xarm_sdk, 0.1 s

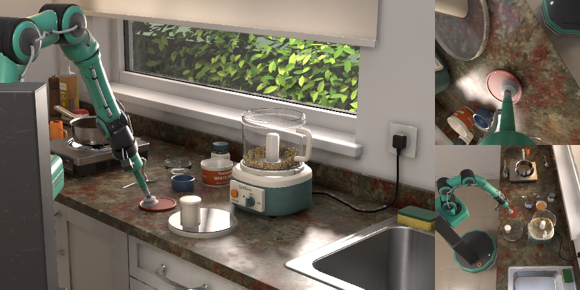R 452 -261 4, 22 -35 -91, -17 91 -39, 0. Camera -1426 -487 678, 97 3 -26, 3 -100 0
arm.set_servo_cartesian([452.0, -261.5, 4.0, -157.1, 8.2, -165.9])
arm.set_gripper_position(0)

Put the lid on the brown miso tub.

arm.set_servo_cartesian([449.9, -259.7, 16.1, -156.4, 8.1, -165.8])
